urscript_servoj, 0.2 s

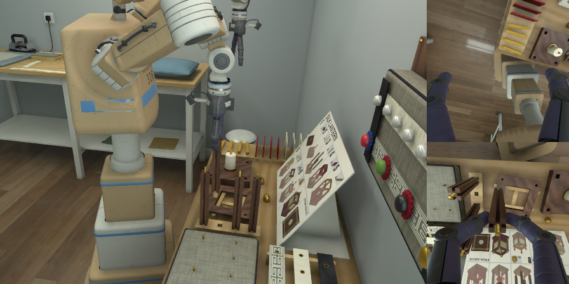R joints 135 47 -122 137 -72 22 103, 282 -304 248, 0 -1 -100, 31 95 -1, 16, tips 0 -17 145, 0 15 146. L joints 141 5 -135 77 -66 57 -117, 434 187 380, 0 0 -100, 0 -100 0, 126, tips 0 75 146, 0 -74 147. Torso joints 596. Base. Camera 127 -1153 668, 15 89 -43, 99 -15 3
servoj([2.3548, 0.8267, -2.1241, 2.3891, -1.2522, 0.3777, 1.7944]) # right
rq_move(224) # right
set_thumb([0.000, -0.017, 0.145]) # right
set_index([0.000, 0.015, 0.146]) # right
servoj([2.4640, 0.0864, -2.3625, 1.3419, -1.1561, 1.0029, -2.0407]) # left
rq_move(0) # left
set_thumb([0.000, 0.075, 0.146]) # left
set_index([0.000, -0.074, 0.147]) # left
set_torso([0.596])
set_base([0.000, 0.000, 0.0000])

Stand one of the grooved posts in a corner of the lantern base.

servoj([2.2852, 0.6106, -2.0305, 2.3720, -1.1461, 0.3789, 2.0248]) # right
rq_move(253) # right
set_thumb([0.000, -0.002, 0.139]) # right
set_index([0.000, -0.006, 0.136]) # right
servoj([2.4640, 0.0872, -2.3590, 1.3448, -1.1564, 1.0005, -2.0373]) # left
set_base([0.000, 0.000, 0.0001])
